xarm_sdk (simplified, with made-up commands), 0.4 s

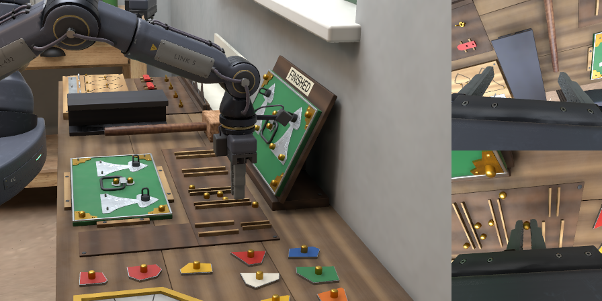R 636 -95 55, 1 0 -100, 33 -95 0, 12. L 330 451 228, 0 0 -100, 0 -100 0, 110. Base. Camera 775 -1411 590, -12 94 -32, 99 13 1
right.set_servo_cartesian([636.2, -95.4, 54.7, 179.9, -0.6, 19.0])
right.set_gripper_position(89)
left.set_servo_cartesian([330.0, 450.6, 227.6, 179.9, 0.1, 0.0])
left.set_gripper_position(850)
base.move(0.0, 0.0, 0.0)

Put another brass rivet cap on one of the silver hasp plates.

right.set_servo_cartesian([535.6, -104.3, 62.3, 180.1, -0.3, 19.1])
right.set_gripper_position(0)
left.set_servo_cartesian([330.0, 450.3, 227.8, 179.9, 0.1, 0.0])
base.move(-0.1, -0.1, 0.0)
